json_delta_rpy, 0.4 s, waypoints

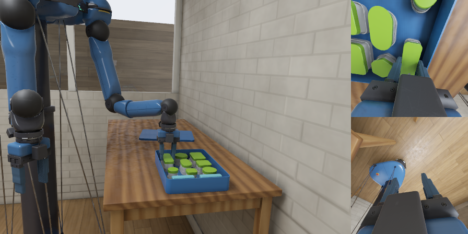R 324 -398 106, 0 0 -100, 0 -100 0, 62. L 510 131 50, 0 0 -100, -84 -54 0, 41. Base. Camera 931 -890 434, -35 92 -18, 93 36 4

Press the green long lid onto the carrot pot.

{"right": {"position": {"x": 1.1, "y": -0.6, "z": 0.3}}, "left": {"position": {"x": 0.0, "y": 0.0, "z": -12.0}, "rotation": {"roll": 0.1, "pitch": 0.1, "yaw": 0.0}, "grip": 0.33}, "base": {"forward": -0.1, "left": -0.2, "turn_left": 0.0}}
